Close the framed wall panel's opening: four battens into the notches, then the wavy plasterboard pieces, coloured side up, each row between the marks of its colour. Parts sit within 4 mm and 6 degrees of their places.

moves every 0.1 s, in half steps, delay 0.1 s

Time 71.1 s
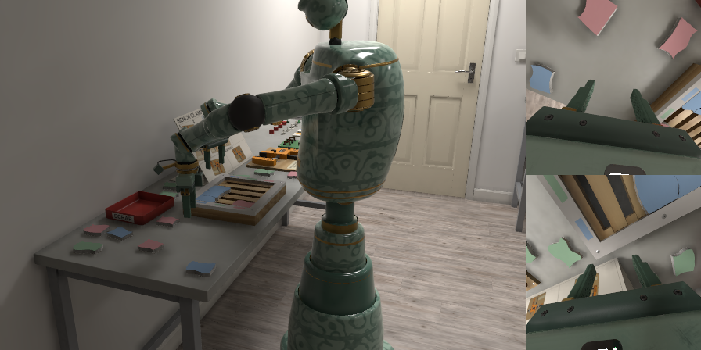C520 R442656704500600500443501418065e495615744 L439657591501600500502500600065e490571546

B516530556
B513523543
B509515528
hold
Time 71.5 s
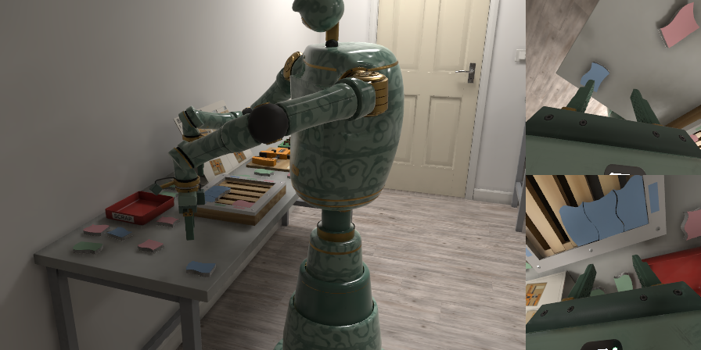C520 R430656673500600501457501410065e479615723 L445657560501600501487499599065e500571526

hold
hold
hold
hold
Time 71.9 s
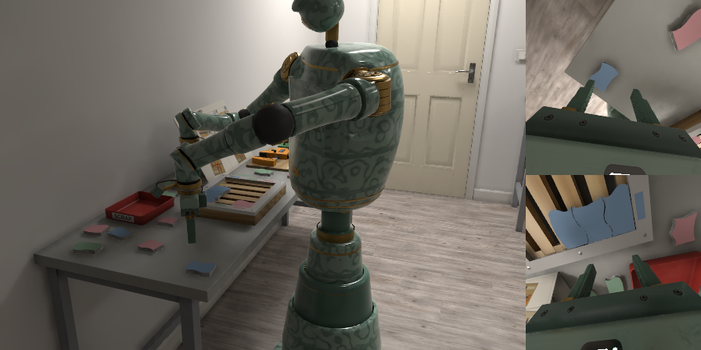C520 R430656672500600500457500410065e479615723 L446657560501600500486500599065e500571526

hold
hold
hold
hold
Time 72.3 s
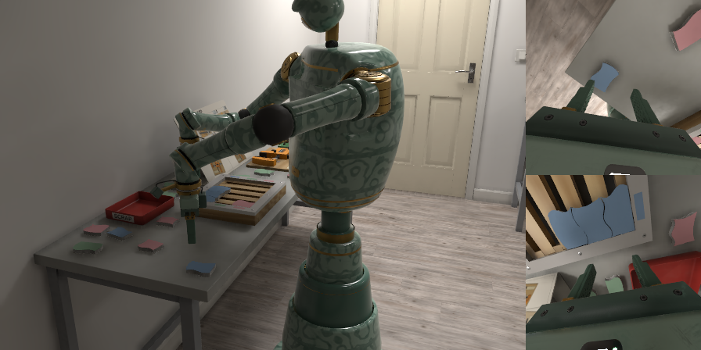C520 R430656671500600501457501410065e479615723 L446657559501600500486500599065e500571526

hold
R486498512
R469498523
R450498538
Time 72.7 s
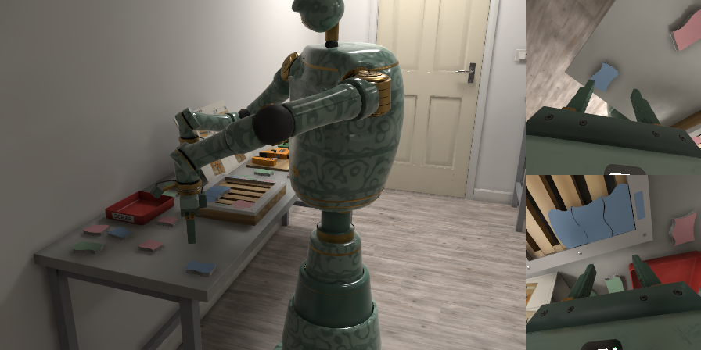C520 R428656673500600501457501410065e478614723 L446657559501600500486500599065e500571526

R433500550
R418506563
R410512569
R426524557501502501500
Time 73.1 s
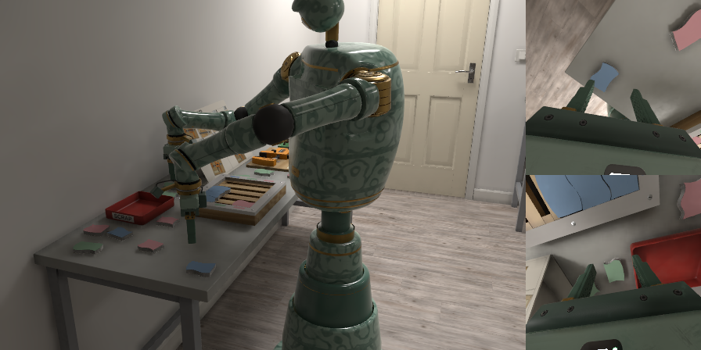C520 R413657684501600500457500410065e473612720 L446657559501600500486500599065e500571526

R449536539
R472538523
R488534510
R496526504
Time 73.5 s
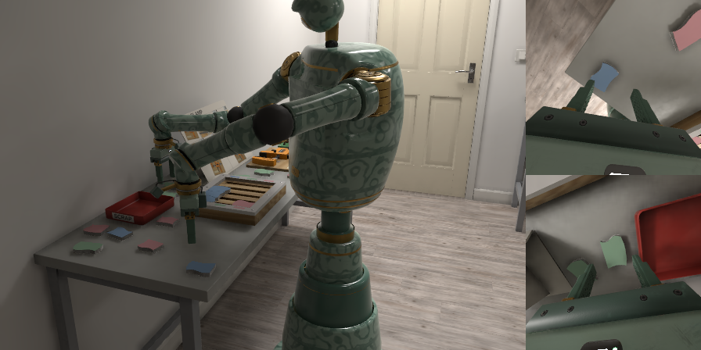C520 R403665691501600500456501410065e471611716 L445657559501600500486500599065e500571526

R499518501
R501510501
R501506499
hold
